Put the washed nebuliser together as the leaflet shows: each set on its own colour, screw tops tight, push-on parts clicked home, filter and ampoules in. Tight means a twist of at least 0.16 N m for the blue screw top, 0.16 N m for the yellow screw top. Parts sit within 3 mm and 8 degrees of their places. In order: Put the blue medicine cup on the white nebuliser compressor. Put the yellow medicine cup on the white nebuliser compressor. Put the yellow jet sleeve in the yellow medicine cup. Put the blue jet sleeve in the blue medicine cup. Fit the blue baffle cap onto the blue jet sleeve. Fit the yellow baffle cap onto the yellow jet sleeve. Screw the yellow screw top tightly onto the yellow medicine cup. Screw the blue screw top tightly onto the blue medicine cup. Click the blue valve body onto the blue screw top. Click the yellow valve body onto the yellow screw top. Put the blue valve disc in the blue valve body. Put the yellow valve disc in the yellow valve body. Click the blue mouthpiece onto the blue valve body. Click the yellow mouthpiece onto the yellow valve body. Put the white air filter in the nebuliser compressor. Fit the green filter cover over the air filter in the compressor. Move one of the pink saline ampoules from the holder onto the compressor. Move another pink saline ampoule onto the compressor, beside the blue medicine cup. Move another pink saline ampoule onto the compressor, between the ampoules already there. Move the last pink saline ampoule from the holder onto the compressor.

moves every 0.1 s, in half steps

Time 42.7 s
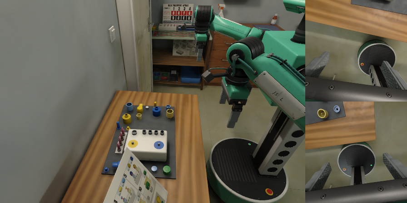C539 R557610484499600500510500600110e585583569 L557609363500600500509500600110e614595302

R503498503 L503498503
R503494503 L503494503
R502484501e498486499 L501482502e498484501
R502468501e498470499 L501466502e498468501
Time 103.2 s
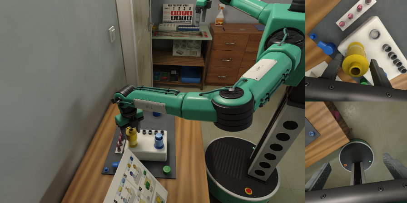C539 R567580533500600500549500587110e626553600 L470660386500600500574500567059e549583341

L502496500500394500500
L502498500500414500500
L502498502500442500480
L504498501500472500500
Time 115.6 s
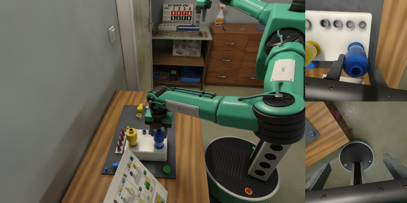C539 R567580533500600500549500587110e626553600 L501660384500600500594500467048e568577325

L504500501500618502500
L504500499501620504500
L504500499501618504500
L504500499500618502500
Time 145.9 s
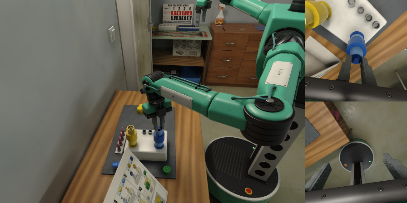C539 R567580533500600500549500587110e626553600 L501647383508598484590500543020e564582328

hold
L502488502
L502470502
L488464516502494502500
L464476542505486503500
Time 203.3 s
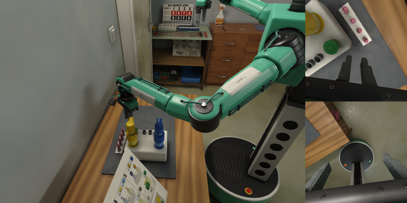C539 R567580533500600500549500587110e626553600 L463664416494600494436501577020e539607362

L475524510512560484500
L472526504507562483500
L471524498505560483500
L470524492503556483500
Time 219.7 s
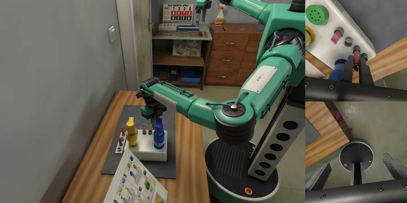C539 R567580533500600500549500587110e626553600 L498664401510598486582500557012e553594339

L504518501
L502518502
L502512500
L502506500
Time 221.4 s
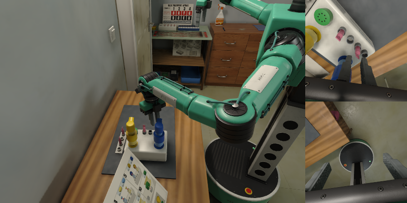C539 R567580533500600500549500587110e626553600 L497658401509599486584500555019e552593339

L421476526507544503500e464516542
L400490534511554504500e454518556
L390504537511558504500
L390516537511560504500
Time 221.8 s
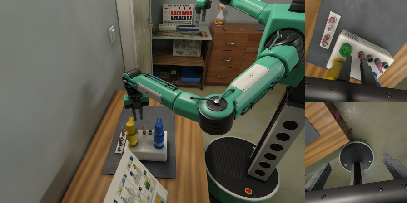C539 R566580533500600500549500587110e626553600 L474656408503600492599499515019e544597350

L398532536513558504500
L406548533512554502500
L427558525509542503500
L452562518505528503500
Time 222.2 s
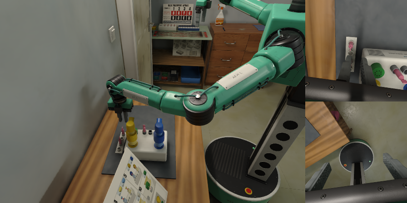C539 R566580533500600500549500587110e626553600 L456665414501600499598499483019e535603366

L475554510502516502500
L492534503500508502500
L500518500
L502508500
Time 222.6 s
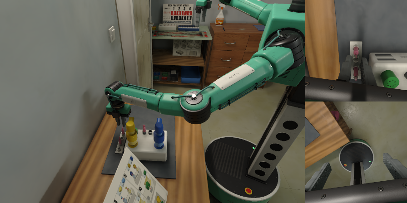C539 R567580533500600500549500587110e626553600 L453674415500600500597499475019e534607371

hold
L502502502
hold
hold
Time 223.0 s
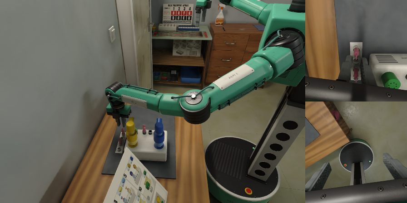C539 R567580533500600500549500587110e626553600 L453675415500600499597500475019e534607372

hold
L504518499
L502538502502500500500
L502542502
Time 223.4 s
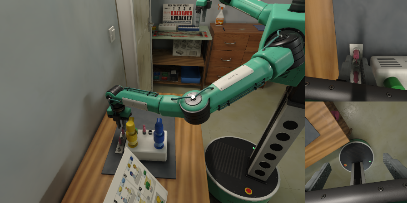C539 R567580533500600500549500587110e626553600 L453679415500600500597500475019e534609373

L502532502
L504522501500500502500
L504514499
L504508499
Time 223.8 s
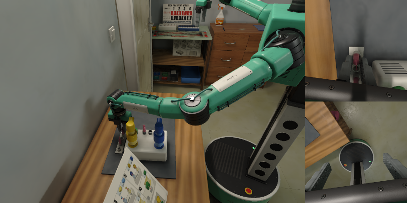C539 R567580533500600500549500587110e626553600 L453685415500600501597500475019e534611374

L502504502500500500491
L502500502
hold
hold
L504494499500500500497
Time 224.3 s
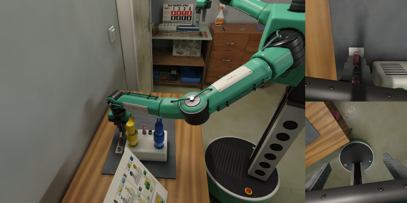C539 R567580533500600500549500587110e626553600 L452686416500600501597500475012e534612374

L504474499e496486499
L504448499500496500500e498474488
L517418495500480502500
L535398491500464500500
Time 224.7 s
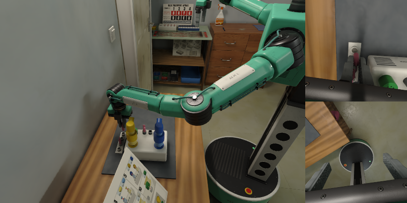C539 R566580533500600500549500587110e626553600 L455673415499600501599501485012e535607370

L548400482500448500500
L554416480500438498500
L557430479500432498500
L560442481500432498500
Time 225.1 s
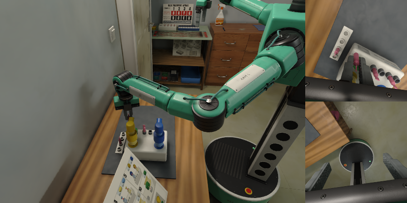C539 R567580533500600500549500587110e626553600 L466657411499600500596501530012e540601356

L559450479500432498500
L559456479502432498500
L559466479502432498500e528474457
L557474479500432498500
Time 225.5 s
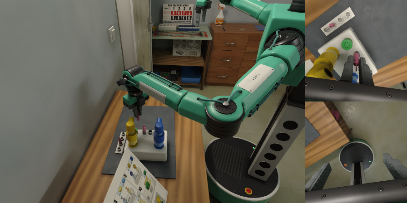C539 R567580533500600500549500587110e626553600 L478649406500600500570500572012e547595345

L558490481500434498500
L556506481502436498500
L548528484502446500500
L539544488500458500500
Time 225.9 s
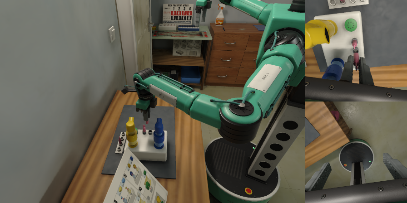C539 R567580533500600500549500587110e626553600 L487651402499600501536500593012e554591337

L525546494500474498500
L512536496500488498500
L504522499
L504510499
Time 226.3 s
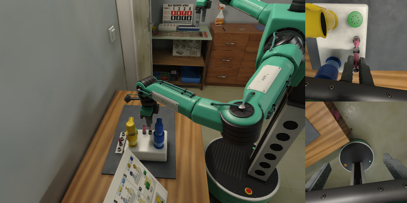C539 R566580533500600500549500587110e626553600 L490659401500600500525500597012e555592336

hold
L504500501
L502502502
hold
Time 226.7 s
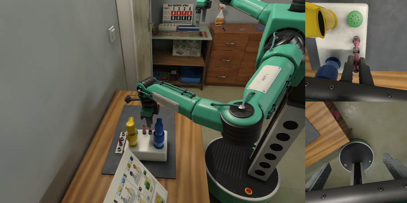C539 R567580533500600500549500587110e626553600 L490660401500600500525500597012e555592336

L502500500
hold
L504500499
hold
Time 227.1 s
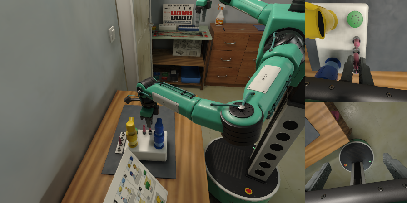C539 R567580533500600500549500587110e626553600 L490661401500600500525500597012e555592336

L502498502
hold
L502498502
L504506501
L504514501
L504516501498502502500
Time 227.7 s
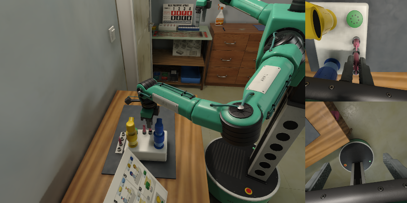C539 R567580533500600500549500587110e626553600 L490662402500600500525500597012e555593336

L504516501
L504516501500500500500
L502518502
L502516502
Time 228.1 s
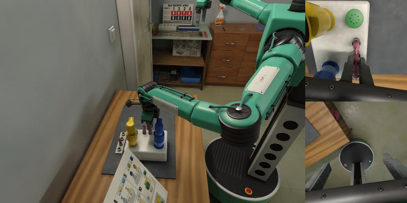C539 R567580533500600500549500587110e626553600 L491666402500600500525500597012e555594337

L502512502
hold
hold
L502498500500500500507
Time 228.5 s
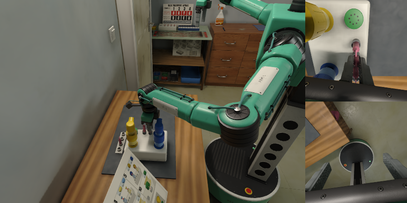C539 R567580533500600500549500587110e626553600 L491668402500600500525500597012e555595337

hold
L504494501
L504468501
L498440502500504500500
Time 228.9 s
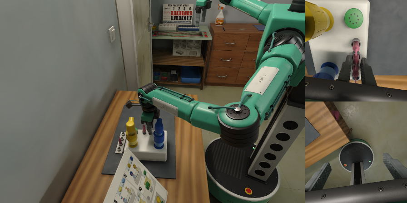C539 R566580533500600500549500587110e626553600 L491668402500600500525500597019e555594337

L482438513497520496500
L463456524496536490500
L444476531494552487500e442532570
L431490525490562485500e434528585
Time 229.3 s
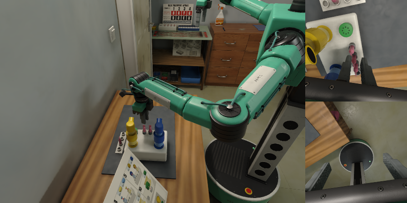C539 R567580533499600500549500587110e626553600 L485657405505600498543500590019e548597345

L429502515486566486500e437520589
L430508503486568488500e443516588
L429516487484568490500
L428524477483568493500
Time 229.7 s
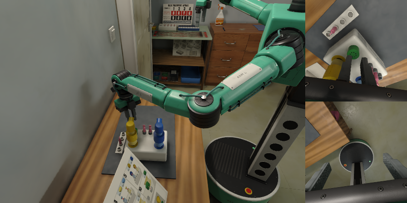C539 R566580533500600500549500587110e626553600 L469658407512598485581499559019e536600362

L430534468481564495500
L435544461481558497500
L452550465486542500500
L470548474492528501500
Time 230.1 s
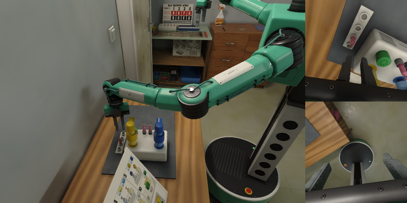C539 R566580534500600500549500587110e626553600 L453668400506595468599499517019e531602373

L486532486496514503500
L497516494498506502500
L504506499
L504504499
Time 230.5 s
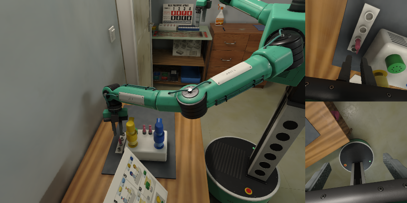C539 R567580533500600500549500587110e626553600 L451673398503594466600500510019e531604375

hold
hold
hold
L502518502
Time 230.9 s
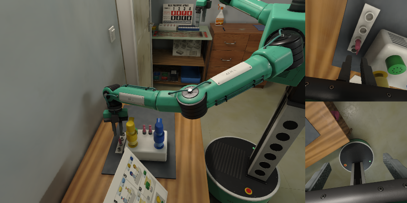C539 R567580533500600500549500587110e626553600 L451674398503594466600500510019e531604375

L502538502498500500500
L502542502
L502534502
L504526501
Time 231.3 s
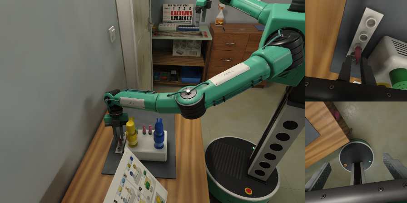C539 R566580533500600500549500587110e626553600 L451682398503594465600500510019e531608378

L504516499
L502508502
L502502502500500500491
hold
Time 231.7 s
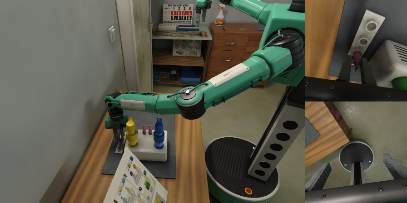C539 R567580533500600500549500587110e626553600 L451685398503594465600500510012e531609380

hold
hold
L504494499500500500497
L504474499
L506448501500502502500e494476485
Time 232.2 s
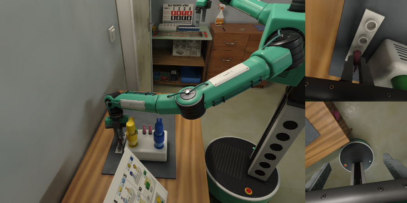C539 R566580533500600500549500587110e626553600 L451683398504594465600500510012e531609379

L515414508500510502500
L528390514500522500500
L548386521500538500500
L565398526500552498500
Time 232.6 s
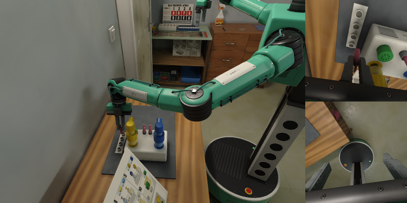C539 R567580533500600500549500587110e626553600 L455666400499594465600501498012e534600366

L577414527500562498500
L583428526500570498500
L586446517500570498500
L587458511500570498500
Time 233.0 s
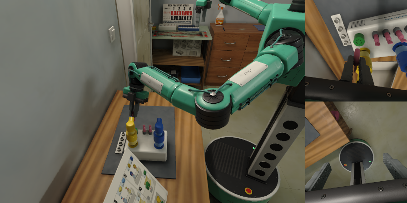C539 R567580533500600500549500587110e626553600 L473648406481594470585500447012e542592350

L587472503500572498500
L588482496502572498500
L589498488502570498500
L586514483500568500500
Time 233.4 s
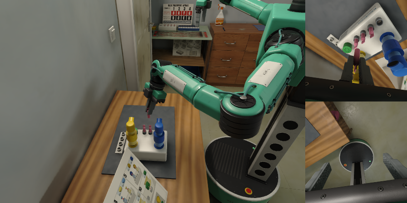C539 R567580533500600500549500587110e626553600 L491644405470594483547500412012e555585335

L576538480500560500500
L562554480502548500500
L540558486500532498500
L521548493500516498500
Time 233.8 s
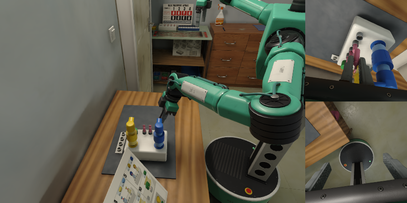C539 R567580533500600500549500587110e626553600 L504654401466594495513499401012e567578326

L508528501
L504510501
L504502499
L504502499
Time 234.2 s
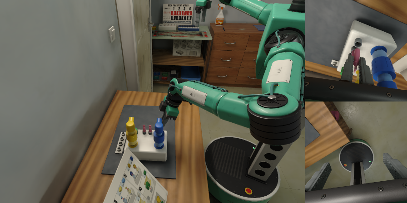C539 R566580533500600500549500587110e626553600 L505659401466594496511500401012e567579326

L502502500
L502502502
L502502502
hold
